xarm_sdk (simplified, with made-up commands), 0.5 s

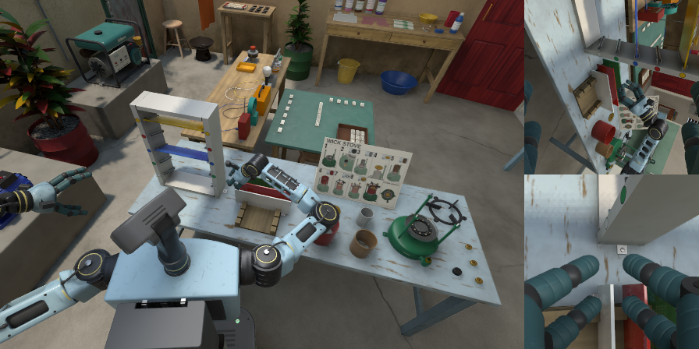R 531 -121 217, 38 46 -80, 92 -30 27, 16, tips 18 -17 130, 19 16 131, -19 16 131, -19 -16 131. L 289 333 438, 65 -53 -55, 48 -28 84, 112, tips 19 66 131, 19 -66 131, -19 -66 131, -19 66 131. Base. Camera -252 -185 1098, 68 -5 -73, -4 -100 3
right.set_servo_cartesian([530.9, -121.0, 217.2, 161.6, -32.5, 82.1])
right.set_gripper_position(125)
right.move_thumb(18.4, -16.5, 130.4)
right.move_index(18.6, 16.1, 131.4)
right.move_middle(-18.6, 15.8, 130.9)
right.move_ring(-18.6, -16.1, 130.8)
left.set_servo_cartesian([289.2, 332.7, 437.9, 123.1, 4.1, 53.7])
left.set_gripper_position(850)
left.move_thumb(18.6, 66.1, 131.0)
left.move_index(18.6, -66.1, 131.0)
left.move_middle(-18.6, -66.1, 131.0)
left.move_ring(-18.6, 66.1, 131.0)
base.move(0.0, 0.0, 0.0)

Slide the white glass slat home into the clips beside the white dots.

right.set_servo_cartesian([538.0, -190.2, 194.3, 179.6, -33.8, 73.1])
right.set_gripper_position(124)
right.move_index(18.6, 16.3, 131.4)
right.move_middle(-18.6, 15.9, 130.9)
right.move_ring(-18.6, -16.2, 130.8)
left.set_servo_cartesian([289.5, 332.4, 437.9, 123.2, 4.1, 53.8])
base.move(0.2, -0.1, 0.0)
